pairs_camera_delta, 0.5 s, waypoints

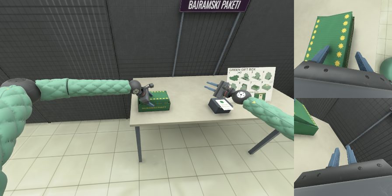R 440 -94 792, -57 -43 71, 36 -90 -25, 22. L 36 18 830, 55 41 72, 8 84 -54, 83. Base. Camera 643, 0 -78 -63

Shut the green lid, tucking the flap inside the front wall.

R: position x=+108 y=+57 z=-25 rotation rx=+9.2 ry=+0.7 rz=-16.4 | L: position x=+1 y=+19 z=+11 rotation rx=-3.4 ry=+0.3 rz=-0.2 grip=-1 | base forward=+0 left=+0 turn_left=+0.0
